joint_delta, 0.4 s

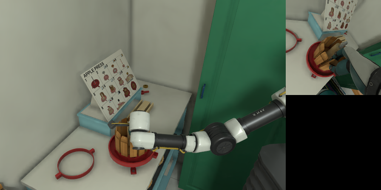R joints 50 -2 51 -40 -100 84, 596 -316 1030, 0 -1 -100, 0 -100 1, 6, tips 15 37 124, 24 58 125, 7 59 125, -10 40 62, -20 36 57. Torso joints 453. Base. Camera 647 382 1727, -10 -83 -55, -99 10 3

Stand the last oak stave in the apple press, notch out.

R503506478503509518494t503522491i498488495m499490495r500500500l501500500 B500500500
